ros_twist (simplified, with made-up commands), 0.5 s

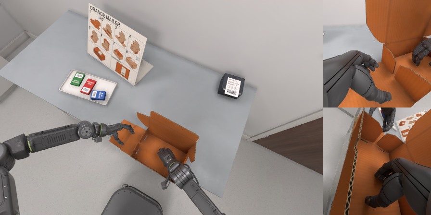R 492 -16 15, 1 0 -100, 49 87 1, 46, tips 12 10 104, 17 69 105, 3 68 105, -10 69 103, -23 70 92. L 496 197 54, -15 -69 -71, -98 21 0, 60, tips 13 -3 104, 17 -76 105, 4 -75 106, -10 -76 102, -24 -78 91. Base. Camera 419 -19 851, 35 16 -92, 47 -88 2

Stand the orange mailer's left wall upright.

right_twist: {linear: {x: 0.000, y: -0.001, z: 0.000}, angular: {x: 0.00, y: 0.00, z: 0.00}}
right_gripper: {position: 0.048}
right_thumb: {thumb_x: 0.000, thumb_y: 0.000, thumb_z: 0.000}
right_index: {index_x: 0.003, index_y: -0.002, index_z: 0.002}
right_middle: {middle_x: 0.000, middle_y: 0.000, middle_z: 0.000}
right_ring: {ring_x: 0.000, ring_y: 0.000, ring_z: 0.000}
right_little: {little_x: 0.000, little_y: 0.000, little_z: 0.000}
left_twist: {linear: {x: -0.044, y: 0.064, z: 0.019}, angular: {x: -0.18, y: -0.40, z: 0.22}}
left_gripper: {position: 0.081}
left_thumb: {thumb_x: 0.000, thumb_y: 0.027, thumb_z: -0.002}
left_index: {index_x: 0.000, index_y: -0.026, index_z: -0.002}
left_middle: {middle_x: 0.000, middle_y: -0.030, middle_z: 0.000}
left_ring: {ring_x: 0.000, ring_y: -0.028, ring_z: 0.000}
left_little: {little_x: 0.000, little_y: -0.019, little_z: -0.011}
cmd_vel: {linear: {x: 0.000, y: 0.000}, angular: {z: 0.000}}
